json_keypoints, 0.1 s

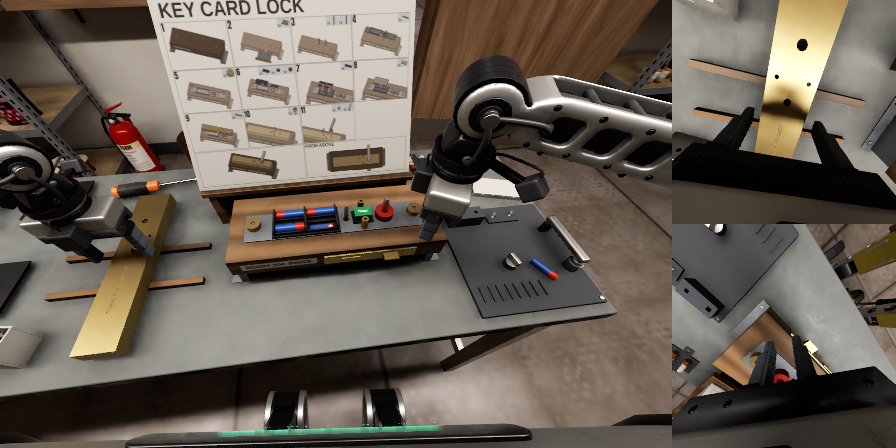R 367 -157 126, 0 0 -100, -92 39 0, 24. L 369 380 57, 0 0 -100, 10 -99 0, 80. Base. Head -1 53. Camera 114 -2 468, 60 -1 -80, -2 -100 0
{"right": {"points": [367.3, -157.5, 246.4, 387.4, -165.9, 126.3, 347.2, -148.9, 126.4]}, "left": {"points": [369.4, 380.1, 177.1, 374.3, 330.4, 57.1, 363.9, 429.9, 57.2]}, "base": [0.0, 0.0, 0.000], "head": [-0.022, 0.922]}

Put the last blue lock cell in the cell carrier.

{"right": {"points": [362.1, -209.4, 234.4, 381.1, -220.0, 114.4, 343.1, -198.6, 114.4]}, "left": {"points": [369.3, 379.6, 177.4, 374.2, 330.1, 57.2, 363.8, 429.6, 57.5]}, "base": [-0.1, 0.0, 0.000]}
